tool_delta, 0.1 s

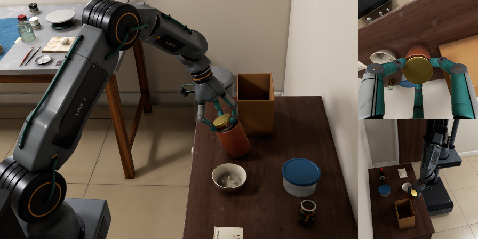R 68 800 1013, 33 93 -16, 80 -18 57, 54, tips 0 -36 146, 31 18 146, -29 17 146. Camera 921, -5 61 79, 100 8 0

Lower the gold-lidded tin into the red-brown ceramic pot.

R522488495488480500485t500527490i469479483m528480485
